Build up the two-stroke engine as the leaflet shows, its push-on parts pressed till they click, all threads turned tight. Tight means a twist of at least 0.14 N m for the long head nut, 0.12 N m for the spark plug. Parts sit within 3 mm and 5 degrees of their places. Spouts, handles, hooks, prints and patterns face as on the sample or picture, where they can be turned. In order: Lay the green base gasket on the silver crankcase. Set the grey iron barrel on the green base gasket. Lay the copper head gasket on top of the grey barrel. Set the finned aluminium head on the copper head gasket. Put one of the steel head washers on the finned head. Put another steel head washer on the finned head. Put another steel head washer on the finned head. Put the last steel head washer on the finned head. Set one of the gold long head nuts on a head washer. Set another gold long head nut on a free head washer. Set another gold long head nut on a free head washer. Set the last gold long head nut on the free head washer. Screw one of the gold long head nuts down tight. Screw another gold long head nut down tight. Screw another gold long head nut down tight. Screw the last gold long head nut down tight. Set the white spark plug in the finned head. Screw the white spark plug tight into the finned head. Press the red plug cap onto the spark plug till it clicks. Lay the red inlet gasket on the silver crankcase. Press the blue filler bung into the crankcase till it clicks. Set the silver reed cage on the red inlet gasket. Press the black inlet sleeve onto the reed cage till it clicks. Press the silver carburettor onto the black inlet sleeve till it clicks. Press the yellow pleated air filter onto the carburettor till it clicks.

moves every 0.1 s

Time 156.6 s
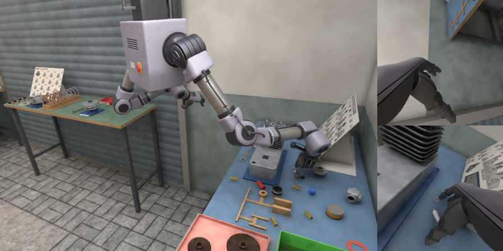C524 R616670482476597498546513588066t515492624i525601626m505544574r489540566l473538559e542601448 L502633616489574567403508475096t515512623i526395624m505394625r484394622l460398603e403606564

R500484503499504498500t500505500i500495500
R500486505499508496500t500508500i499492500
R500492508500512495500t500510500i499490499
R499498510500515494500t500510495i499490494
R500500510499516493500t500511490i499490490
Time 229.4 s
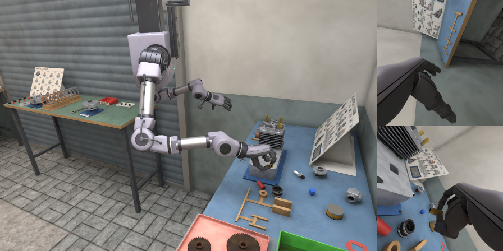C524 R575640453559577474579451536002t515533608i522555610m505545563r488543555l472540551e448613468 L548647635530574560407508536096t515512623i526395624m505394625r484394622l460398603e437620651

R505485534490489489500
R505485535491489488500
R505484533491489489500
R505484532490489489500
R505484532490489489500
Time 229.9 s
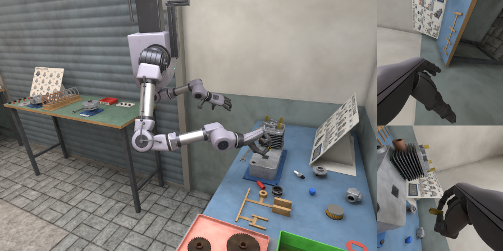C524 R578632470577559475561446558002t515533608i522555610m505545563r488543555l472540551e446618476 L548647635530574560407508536096t515512623i526395624m505394625r484394622l460398603e437620651

R505484534491488489500
R506484534490488489500
R506484533490489489500
R506484533490488489500
R506484533490488489500
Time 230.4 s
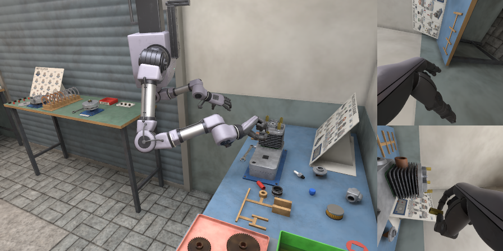C524 R582621490593534484533449580002t515533608i522555610m505545563r488543555l472540551e449620480 L548647636530574560407508536096t515512623i526395624m505394625r484394622l460398603e437620651

R506485532490488489500
R506485533491488489500
R506486533491489489500
R506490531490489490500
R506495529491489491500
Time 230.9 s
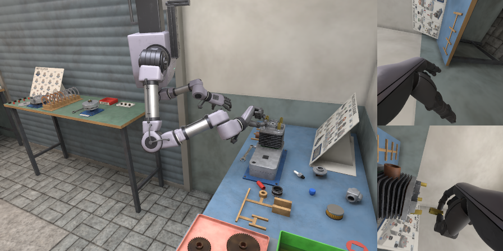C524 R585613509599512499506461592002t515533608i522555610m505545563r488543555l472540551e455623485 L548647635530574560407508536096t515512623i526395624m505394625r484394622l460398603e437620651

R506500525492491492500
R505504522493492492500
R503510516495494494500
R502512510497496497500
R501508505
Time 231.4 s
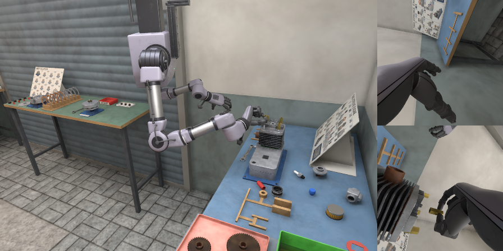C524 R587616519599500510490472595002t515533608i522555610m505545563r488543555l472540551e461626491 L548647635530574560407508536096t515512623i526395624m505394625r484394622l460398603e437620651

R500503502500499500500
R500501500500499500500
hold
hold
hold
hold
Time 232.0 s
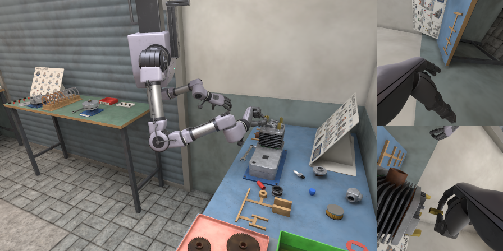C524 R587617520599500512489472595002t515533608i522555610m505545563r488543555l472540551e461626491 L548647635530574560407508536096t515512623i526395624m505394625r484394622l460398603e437620651

R500502500500500501500
R499504500500500502500
R499505500
R499505500501500502500
R500506500
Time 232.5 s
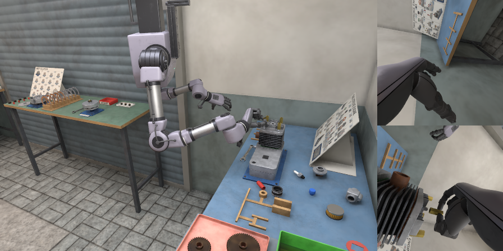C524 R587619520599503512490471595002t515533608i522555610m505545563r488543555l472540551e461626492 L548647635530574560407508536096t515512623i526395624m505394625r484394622l460398603e437620651

R500505500
R500504500t502507498i499492495
R500505500
R500505500
R500505500
